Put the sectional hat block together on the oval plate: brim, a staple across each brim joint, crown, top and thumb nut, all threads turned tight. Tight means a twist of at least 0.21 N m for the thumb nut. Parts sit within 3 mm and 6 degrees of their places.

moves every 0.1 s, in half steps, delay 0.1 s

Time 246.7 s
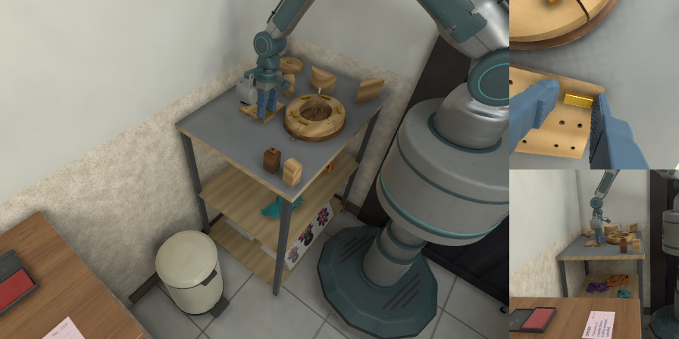C548 R506670469491599491436487424043e563531445

hold
R502498499500500500481
hold
hold
R504498499
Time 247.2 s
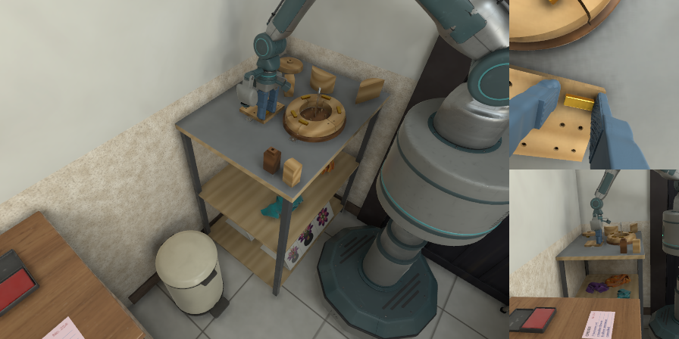C548 R507671469491599491436488424034e563531445

hold
hold
R502498499
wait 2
R502470499
R504438499
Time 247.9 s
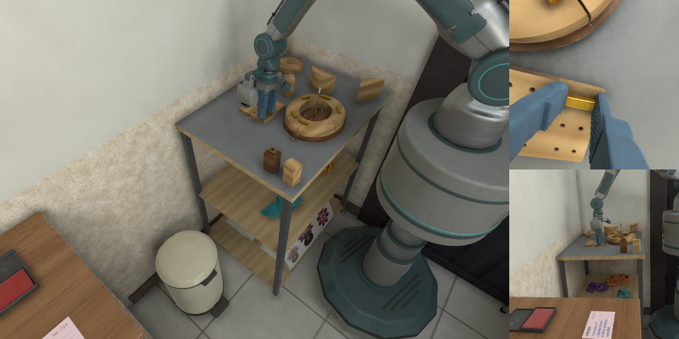C548 R507671469491599491436488424032e563531445

R512400495
R523382494498504501500
R542378489500508500500
R564390480499510498500
R591414471499514498500
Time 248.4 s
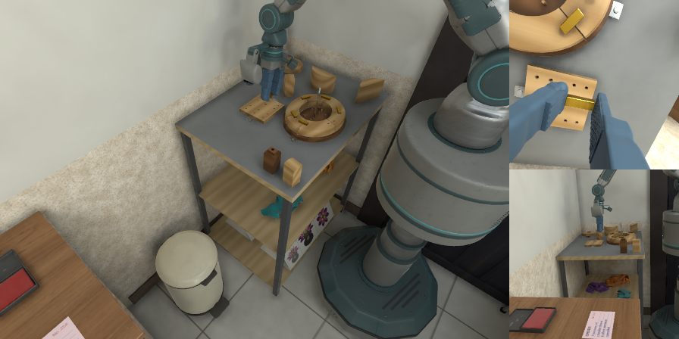C548 R510651468490599491435487425032e574515439

R611440465499516499500
R623470463499518499500
R626492461500520497500
R624520460500520497500
R616542463500518497500
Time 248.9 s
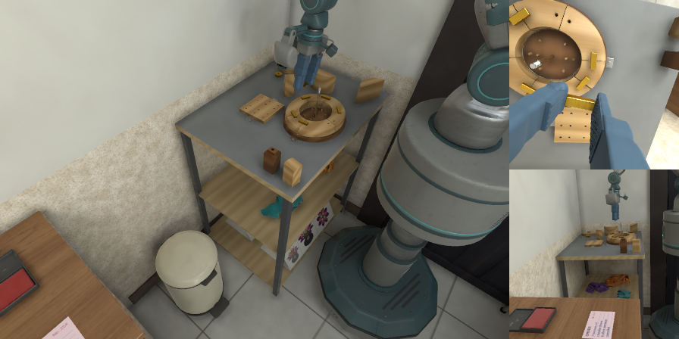C548 R538635459489599493424487436032e595497430

R598572471498516499500
R572592477500512500500
R545592485
R523576491501502498500
R509544497
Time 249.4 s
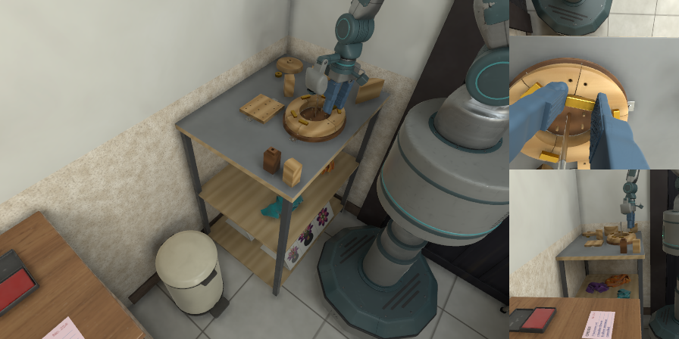C548 R559651452489599493417487446032e593500436

hold
hold
hold
R503504499
R504510498501502503500
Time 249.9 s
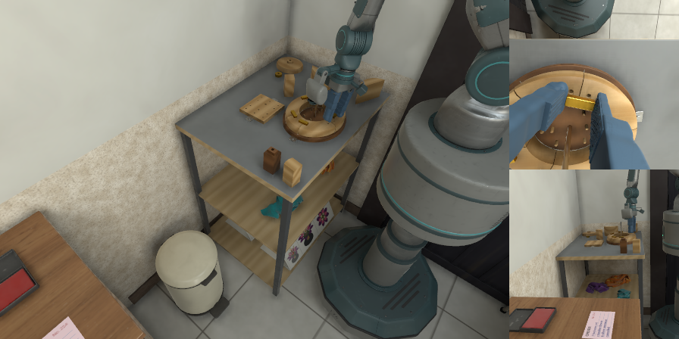C548 R561659451489599494417488446032e589504439

R504512498
R504512498502500501500
R503514499
R500516500
hold
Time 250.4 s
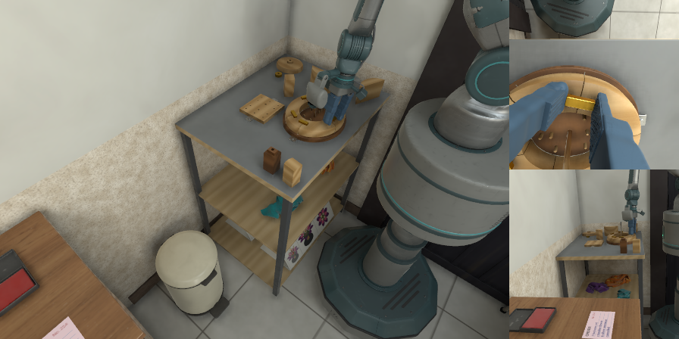C548 R561662451488599495417487446032e586507441

R503502499
hold
hold
R501500498500500500510
R501498498500500500506
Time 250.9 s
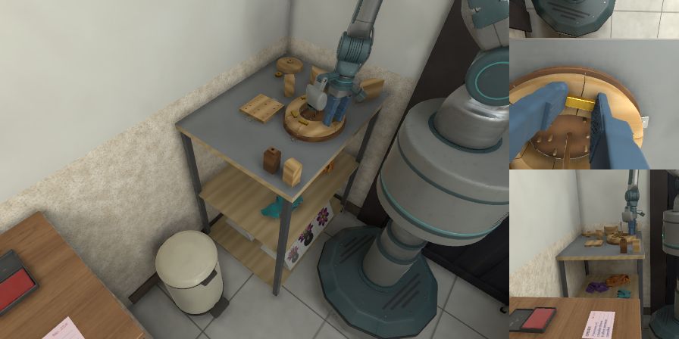C548 R561664451489599495417488446032e585508442

hold
hold
R502500501
hold
hold
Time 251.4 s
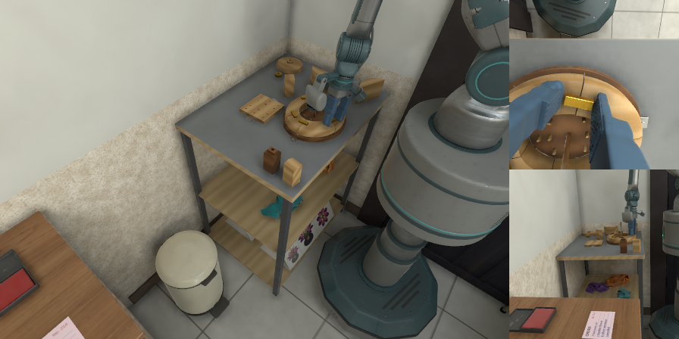C548 R561664451489599496417489446037e585507441

hold
R500474500
R500450500
R489440481
R473450451501496498508
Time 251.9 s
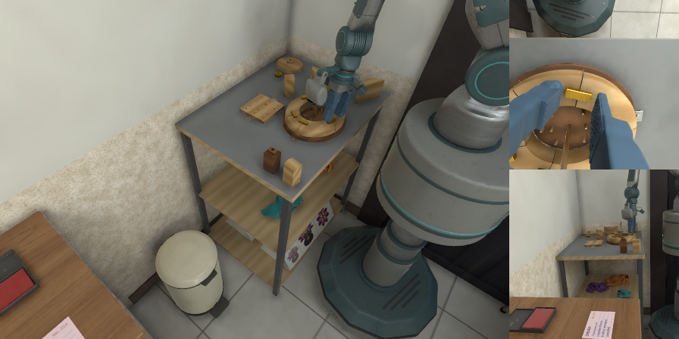C548 R561658451489599495417488446039e589504438

R451466422503492495500
R438484405503492495500
R433494400502492494500
R433498398502492494500
R433496396501492496500
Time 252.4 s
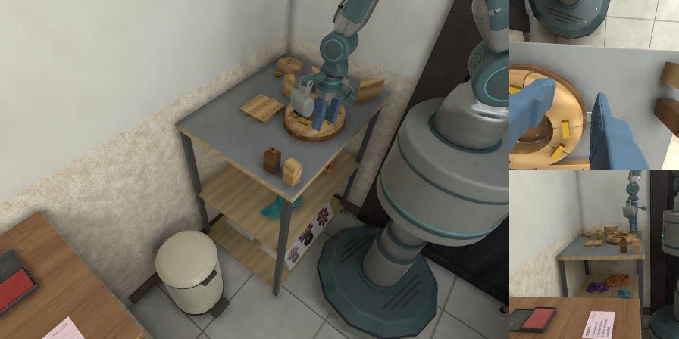C548 R546652430494600497420493440047e586500421

R433498393502492497500
R435498395501492496500
R434500398501492496500
R440502409500492497500
R453504426501494498500
